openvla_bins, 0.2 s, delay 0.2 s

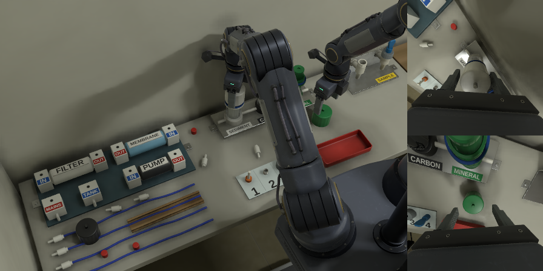R 379 -102 1569, 1 60 80, 71 -57 42, 80. L 94 -123 1529, 1 60 80, 28 -77 57, 70. Base. Camera 1281, 0 -60 -80

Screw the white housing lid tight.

128 128 128 128 128 128 185 128 128 128 128 103 97 118 128 128 128
